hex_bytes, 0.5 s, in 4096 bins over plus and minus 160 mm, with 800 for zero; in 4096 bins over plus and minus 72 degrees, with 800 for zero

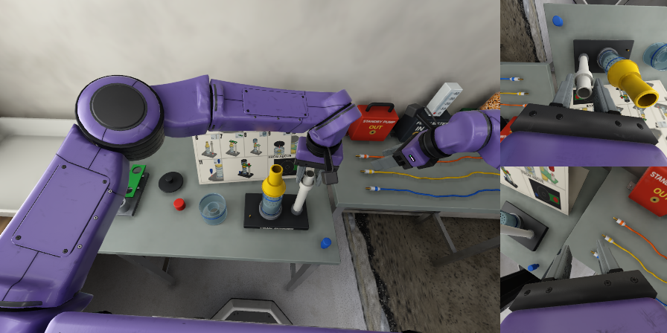R 370 485 384, -29 88 37, 76 -2 65, 48. L 151 480 318, 0 100 0, -98 0 21, 38. Base. Head 3 53. Camera 689, 0 80 60, 100 0 0

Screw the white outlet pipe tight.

8008008008008008007D980380A8038008014E2978800800800800800
